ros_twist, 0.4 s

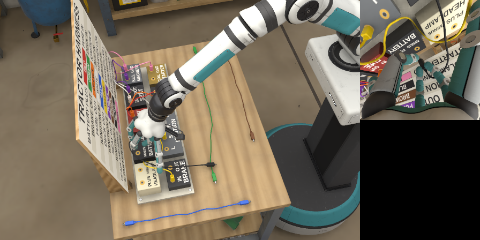R 801 124 125, 47 4 -88, 88 8 47, 21, tips 0 -18 147, 113 -37 129, 11 14 147, -12 15 147, -112 -36 129. Base. Camera 731 747 1171, -6 -55 -84, -98 18 -5

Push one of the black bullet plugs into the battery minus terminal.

twist: {linear: {x: 0.002, y: 0.001, z: -0.040}, angular: {x: 0.02, y: -0.16, z: -0.19}}
gripper: {position: 0.005}
thumb: {thumb_x: 0.000, thumb_y: 0.000, thumb_z: 0.000}
index: {index_x: 0.000, index_y: 0.000, index_z: 0.000}
middle: {middle_x: -0.003, middle_y: 0.000, middle_z: -0.001}
ring: {ring_x: 0.003, ring_y: -0.001, ring_z: -0.001}
little: {little_x: 0.000, little_y: 0.000, little_z: 0.000}
cmd_vel: {linear: {x: 0.000, y: 0.000}, angular: {z: 0.000}}
